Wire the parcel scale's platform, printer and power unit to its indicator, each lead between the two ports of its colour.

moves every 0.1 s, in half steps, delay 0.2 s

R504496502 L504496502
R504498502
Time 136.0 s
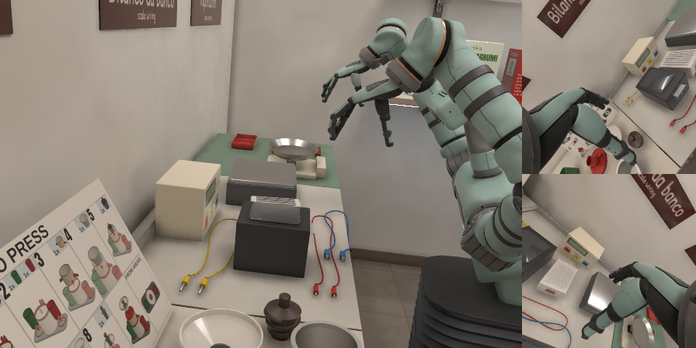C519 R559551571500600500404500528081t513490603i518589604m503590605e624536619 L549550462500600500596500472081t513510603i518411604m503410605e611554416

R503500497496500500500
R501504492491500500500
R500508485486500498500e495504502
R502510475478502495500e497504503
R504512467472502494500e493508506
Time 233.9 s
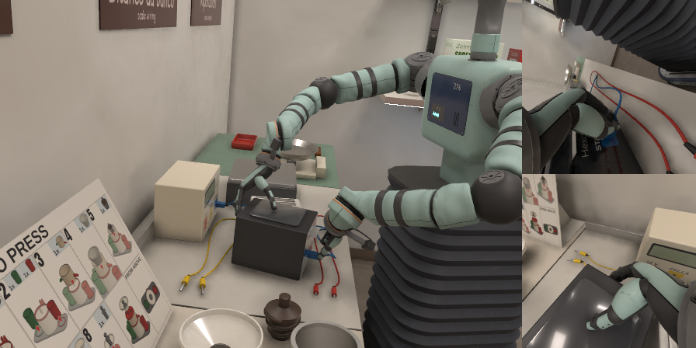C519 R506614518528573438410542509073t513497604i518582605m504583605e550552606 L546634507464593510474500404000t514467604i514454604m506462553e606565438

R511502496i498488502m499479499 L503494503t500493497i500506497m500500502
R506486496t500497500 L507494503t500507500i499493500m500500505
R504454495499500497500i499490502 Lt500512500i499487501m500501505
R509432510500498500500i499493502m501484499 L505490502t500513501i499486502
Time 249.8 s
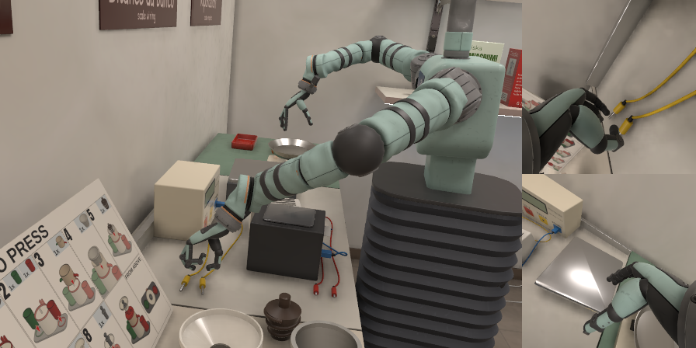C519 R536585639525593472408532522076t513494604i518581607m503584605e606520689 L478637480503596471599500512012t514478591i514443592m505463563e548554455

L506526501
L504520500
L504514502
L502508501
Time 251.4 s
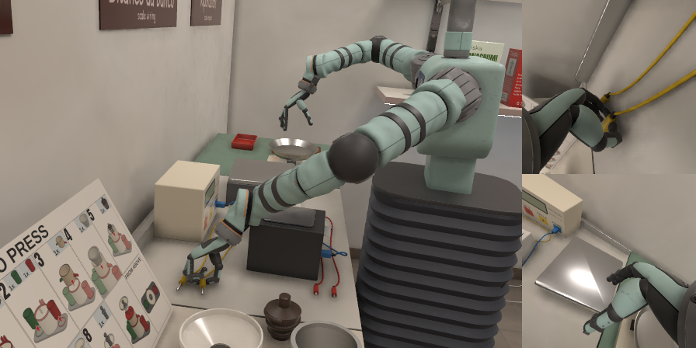C519 R536585639525593472408532522076t513494604i518581607m503584605e606520689 L479645481506595471599498514005t514473591i515449592m505463563e547559458

Lt501493496i501507496
Lm500500497
L503494499t501492497i501508497m500500497
L503488499
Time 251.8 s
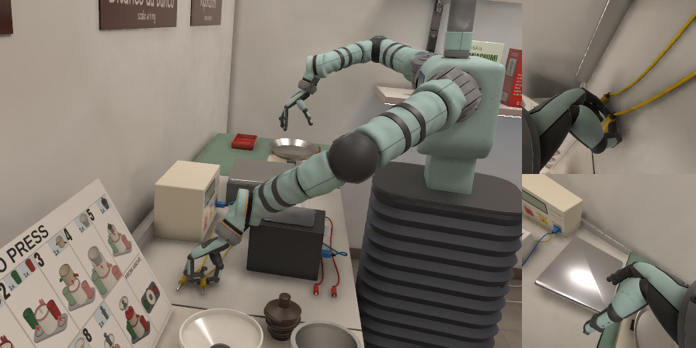C519 R536585639525593472408532522076t513494604i518581607m503584605e606520689 L479645481506595471599498514004t515473590i515451591m505463561e547559458

L502478501m500500497
L500470500
L500466500
L502464501m500500498
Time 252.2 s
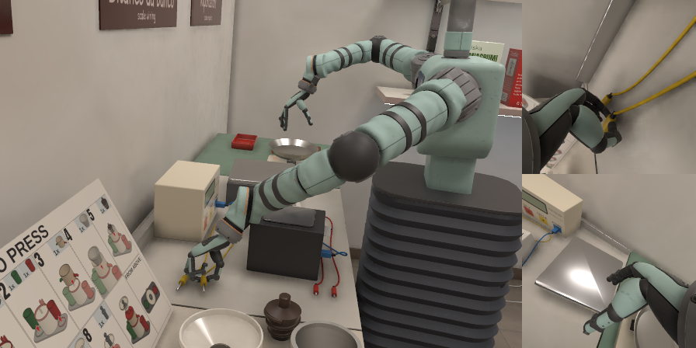C519 R536585639525593472408532522076t513494604i518581607m503584605e606520689 L479643481506595471599498514003t515473590i515451592m506463557e547557457

L503472499
L503486499
Lm500500498
hold
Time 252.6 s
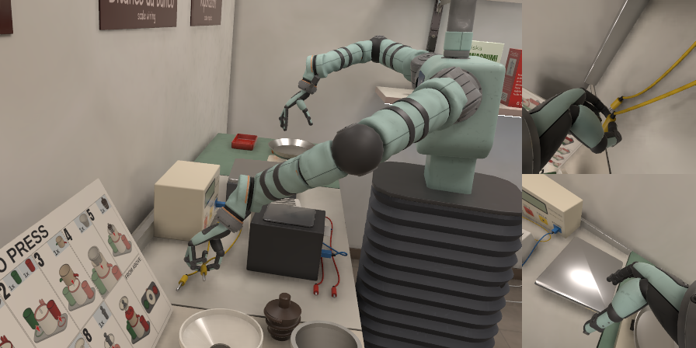C519 R536585639525593472408532522076t513494604i518581607m503584605e606520689 L479637481506596471599498513003t515473590i515451592m506463555e547554455

hold
L505488513499506497500
L509474535497518497500
L510462552497526497500
L512456562495532496500e486476507
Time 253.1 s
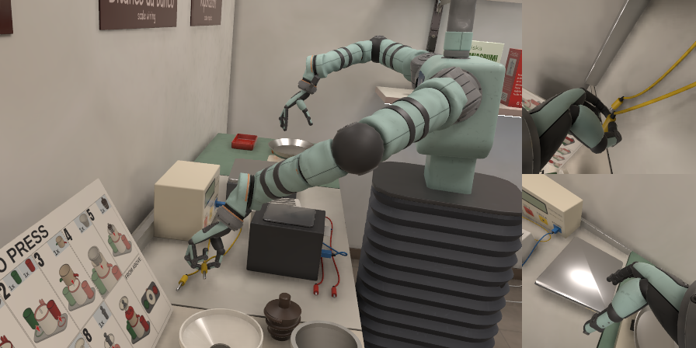C519 R536585639525593472408532522076t513494604i518581607m503584605e606520689 L479636482506595471599497512003t515473590i515451592m506463553e547553455

L515452566493534495500
L514450567493534495500
L514452567493534495500i502508495m500499499
L514452567494536493500
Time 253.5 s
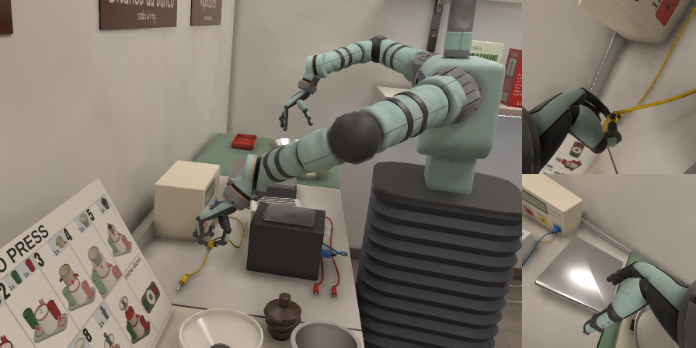C519 R536585639525593472408532522076t513494604i518581607m503584605e606520689 L481627495501594466599494489003t515473590i515451592m506463553e545548455

L514450567494536493500
L512450567493534495500
L512452567495534496500
L514452567496534494500
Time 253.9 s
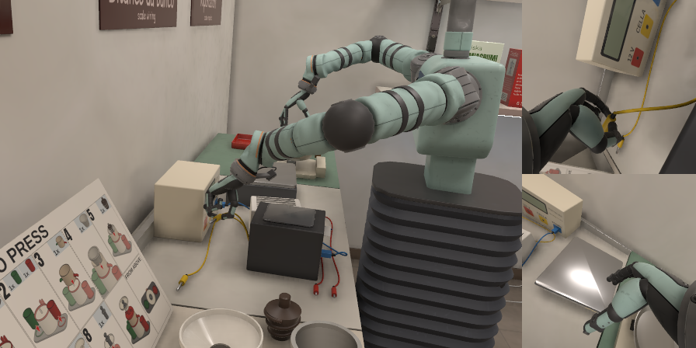C519 R536585639525593472408532522076t513494604i518581607m503584605e606520689 L484616510495592461592489462003t515473590i516451591m506462552e542544458

L514452567494534493500e479476528
L515452566493534495500e477474533
L515452566493534495500
L514450567494536493500
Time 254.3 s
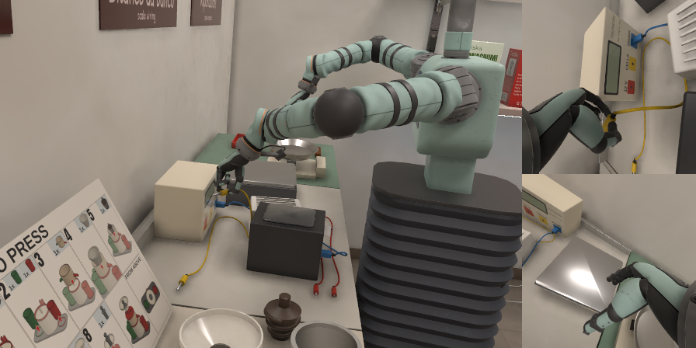C519 R536585639525593472408532522076t513494604i518581607m503584605e606520689 L486606525488591459578483440003t515473590i516451591m506462552e538539464

L514450567494536493500
L513452565495534496500
L513454560495534496500
L512460556494534493500
